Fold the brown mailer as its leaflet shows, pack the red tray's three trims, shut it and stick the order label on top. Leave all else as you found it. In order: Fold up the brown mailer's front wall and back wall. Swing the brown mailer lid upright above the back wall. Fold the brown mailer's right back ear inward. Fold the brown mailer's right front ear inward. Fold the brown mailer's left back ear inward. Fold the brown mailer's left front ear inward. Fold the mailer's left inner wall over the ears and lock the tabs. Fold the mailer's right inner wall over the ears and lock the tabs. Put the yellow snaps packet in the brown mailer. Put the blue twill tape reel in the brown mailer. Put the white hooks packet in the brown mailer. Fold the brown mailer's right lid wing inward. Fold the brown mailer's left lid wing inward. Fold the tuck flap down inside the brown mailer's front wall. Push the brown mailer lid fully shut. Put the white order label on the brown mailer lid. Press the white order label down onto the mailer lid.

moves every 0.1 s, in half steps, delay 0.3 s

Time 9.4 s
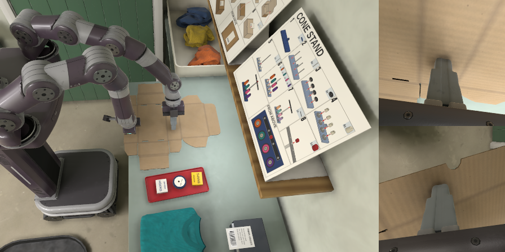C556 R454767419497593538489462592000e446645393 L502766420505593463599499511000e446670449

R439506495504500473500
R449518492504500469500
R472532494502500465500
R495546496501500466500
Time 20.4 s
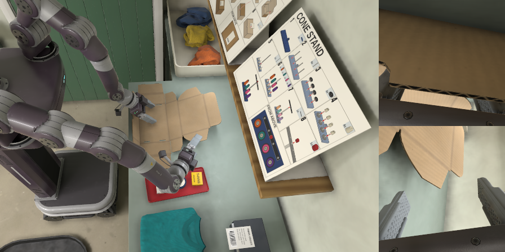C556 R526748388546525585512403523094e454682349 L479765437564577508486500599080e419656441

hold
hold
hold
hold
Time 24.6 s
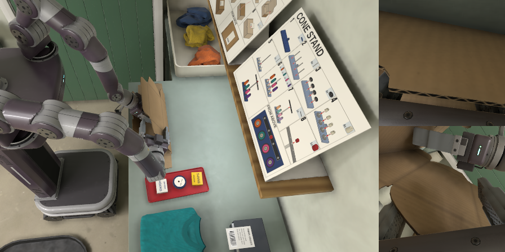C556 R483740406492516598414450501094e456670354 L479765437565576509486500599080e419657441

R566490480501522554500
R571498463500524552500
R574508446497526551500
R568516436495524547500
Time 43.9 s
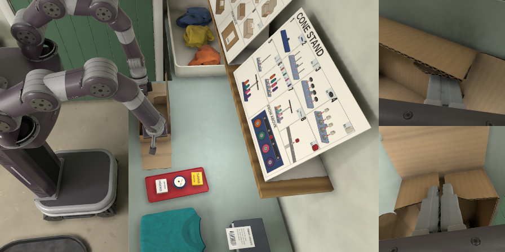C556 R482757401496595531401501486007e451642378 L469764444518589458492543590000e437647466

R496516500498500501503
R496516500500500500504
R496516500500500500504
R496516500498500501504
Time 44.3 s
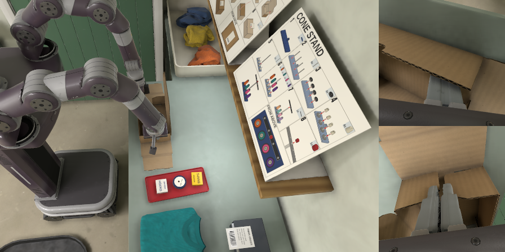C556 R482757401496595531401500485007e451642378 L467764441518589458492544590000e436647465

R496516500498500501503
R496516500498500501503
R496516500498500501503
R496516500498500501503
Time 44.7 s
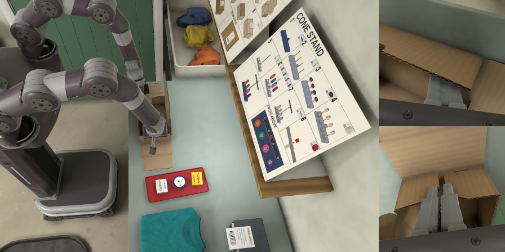C556 R482757401496595531401500485007e451642378 L466764441518589458492544590000e436647465

R496516500498500501503
R496516502500500500503
R496516502500500500503
R496516500498500501504
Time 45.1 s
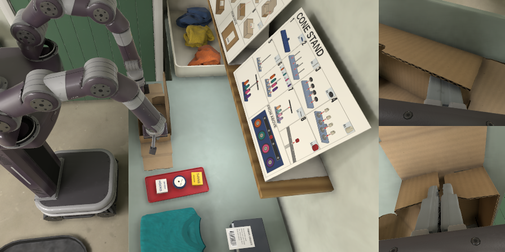C556 R482757401496595531401500485007e451642378 L466764441518589458492544590000e436647465

R496516500498500501504
R496516500498500501503
R496516500498500501503 L506500515
R496516500498500501503 L518498553
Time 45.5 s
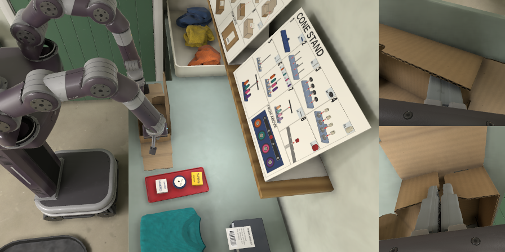C556 R482757401496595531401500485007e451642378 L466764441517589458492544590000e436647465

R496516502498500501504 L524494582501504497510
R496516502498500501504 L509488583505510488507
R496516500498500501504e504512503 L495482565510518475500e464486539
R496516500500500500504e504510503 L500480543513526464500e452488520
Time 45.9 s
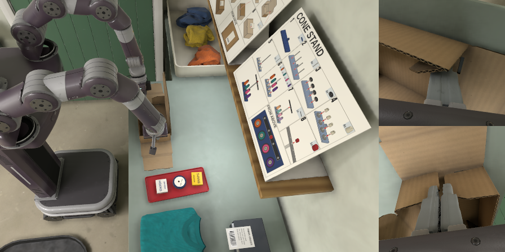C556 R482757401496595531401500485007e451642378 L469764449518589458493544590000e437647469

R496516500500500500504 L505480527517530460510
R496516500498498501503 L508482520518532457500
R496516500498498501503 L508482520518532457515
R496516502498500501504 L509482522522532460500
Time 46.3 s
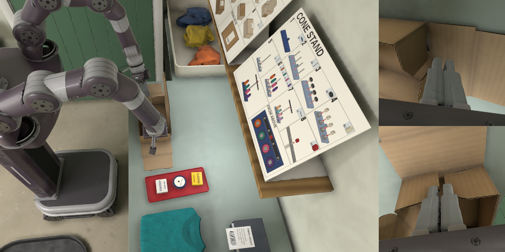C556 R482757401496595531401500486007e451642378 L469760462530587461516535592004e431645478

R496516500498500501504 L511484521526532462508
R496516500500500500504 L511488521532532466500
R496516500500500500503 L511492521538530469508
R496516500498500501503 L511492521541526470500e469506487
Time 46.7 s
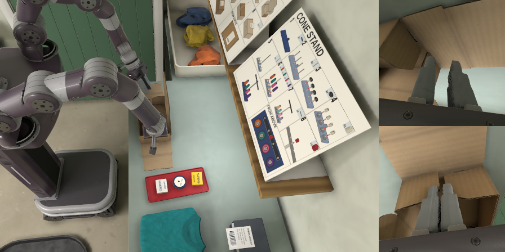C556 R482757401496595531401500486007e451642378 L471756467548581466546510588029e420645479

R496516500498500501503 L510492524543524474509e483504489
R496516500498498501504 L510496524544524475500e488504490
R496516500498498501504e504512503 L512498523546524476508e491508491
R496516502498500501504 L512500523548524480500e500510491
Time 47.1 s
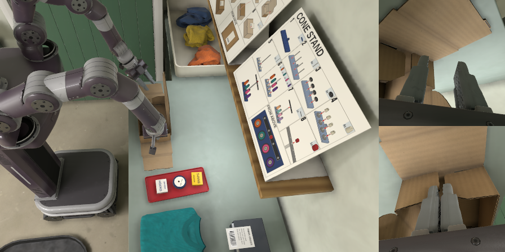C556 R482757401496595531401501486007e451642378 L473754472560577477562474574045e412647477

R496516502498500501503 L511506521551524485507e509510491
R496516502499500503503 L513512520551520490500e516514487
R496516500499500503504 L512516519550518492505e522518486
R496516500500500500504 L508522516545516495500e528522488
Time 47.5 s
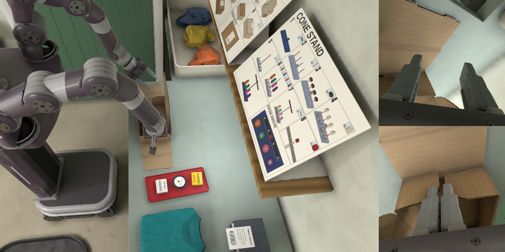C556 R482757401496595531401501486007e451642378 L475754477569572492567442547061e411648475

R496516500500500500504 L506522512535510498500e529522492
R496516500498498501504 L505520504518504500500e522520495
R496516500498498501504 L503516501506502499500
R496516502498500501504 L500508500
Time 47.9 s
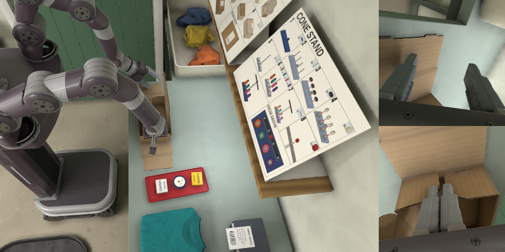C556 R482757401496595531401501486007e451642378 L477758482572569508568428515066e416652473

R496516502498500501503
R496516502499500503503
R496516502499500503503
R496516500498500501503
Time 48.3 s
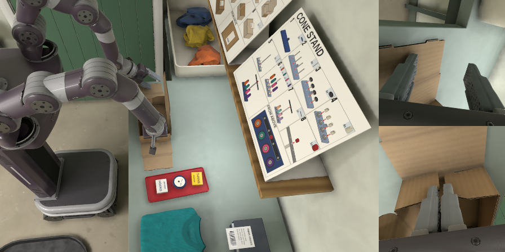C556 R482757401496595531401501485007e451642378 L478760482572568511567427510065e418654472

R496516500498500501503
R496516500498500501503
R496516502498500501503
R496516502499500503504
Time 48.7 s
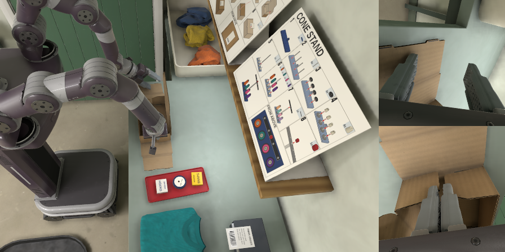C556 R482757401496595531401501486007e451642378 L478760482572568511568427510065e418654472

R496516502499500503504
R496516502498500501504
R496516502498500501503
R496518500498498501503 L500504504
R495520498498498501503 L496496518500498500500
R496522497499500503504 L492492538
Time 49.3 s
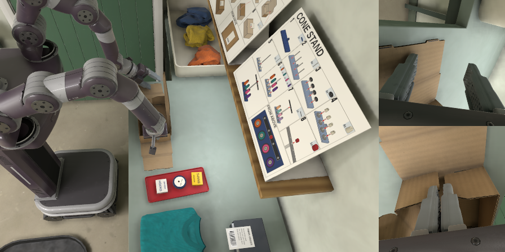C556 R482757401496595531401501486007e451642378 L478760482572568511568427510065e418654472

R495522498499500503504 L493494553
R496522500498500501504 L494502550
R496522500498500501503 L499510528
R495522498498500501503 L500510504
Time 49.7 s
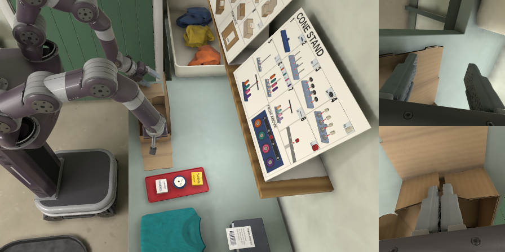C556 R482757401496595531401501485007e451642378 L476759486572568511567427510066e417653475

R495522498499500503504 L503504492
R495522498499500503504 L502502486
R495522498499500503504 L503502483
R495522498498500501504 L503498485498500501500
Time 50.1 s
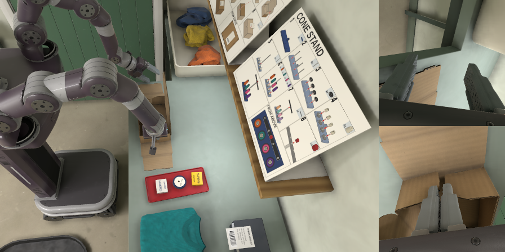C556 R482757401496595531401501485007e451642378 L475760493572568511567427510066e417655480

R496522500496500502503 L503490489496502500500
R496522500497500504503 L503480489495506498500
R496522500499500503504 L504472487493506499500
R495522498499500503504 L504466482490508498500
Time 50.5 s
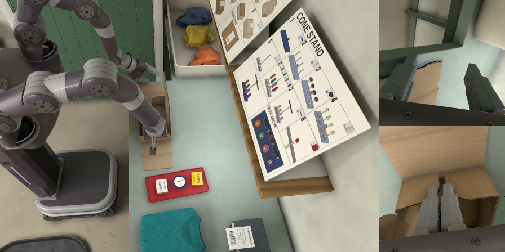C556 R482757401497595531401501485007e451642378 L476760491572568512568427510066e417654478

R495522498498500501504 L506464477487510497500
R495522498498500501503 L505466470487510497500
R495522498499498503503 L506468463488510499500
R495522498499498503503 L508474458488512499500
